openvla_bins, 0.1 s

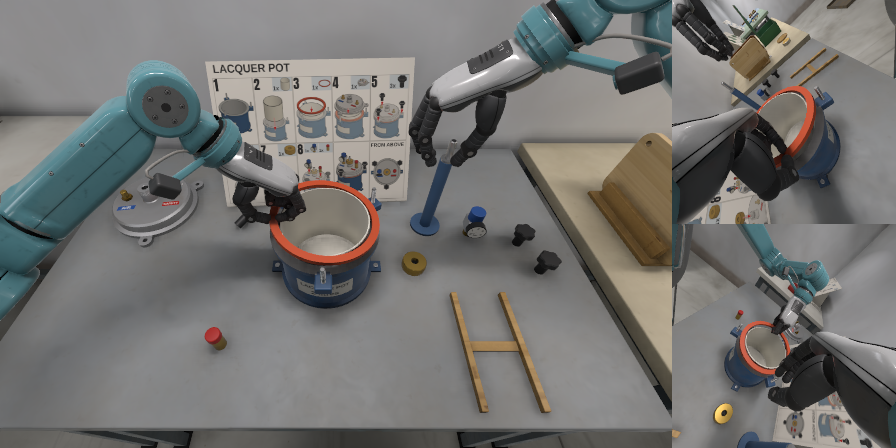R 142 -89 402, 0 64 77, -98 -14 11, 18, tips 15 30 124, 21 63 125, 4 63 125. L -98 -5 485, -9 65 75, -98 8 -19, 0, tips 19 -35 107, 19 -56 108, 6 -45 63. Base. Head 0 50. Camera 1283, 0 -64 -77

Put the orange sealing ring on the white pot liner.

128 128 128 128 128 128 47 128 128 128 128 128 128 128 128 128 128 129 130 128 128 128 0 128 128 128 128 128 128 128 128 128 128 128 128 128 128
